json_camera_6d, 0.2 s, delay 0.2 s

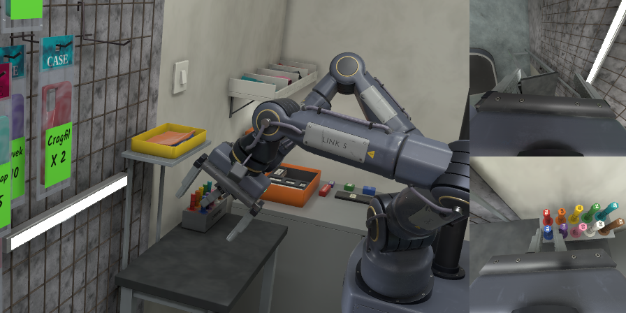R -77 123 1780, -73 56 39, 33 -22 92, 20. L -48 101 1152, -54 72 44, -77 -63 11, 110. Base. Camera 713, 10 -95 -28
{"right": {"position": [-0.077, 0.123, 1.780], "rotation": [-0.604, -0.797, 0.023, 0.327, -0.222, 0.918], "gripper": 0.020}, "left": {"position": [-0.048, 0.101, 1.152], "rotation": [-0.355, 0.275, -0.893, -0.766, -0.634, 0.109], "gripper": 0.110}, "base": [0.000, 0.000, 0.000]}

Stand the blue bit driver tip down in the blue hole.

{"right": {"position": [-0.072, 0.119, 1.778], "rotation": [-0.604, -0.797, 0.022, 0.327, -0.223, 0.918], "gripper": 0.020}, "left": {"position": [-0.048, 0.101, 1.151], "rotation": [-0.355, 0.274, -0.894, -0.765, -0.635, 0.109], "gripper": 0.110}, "base": [0.000, 0.000, 0.000]}
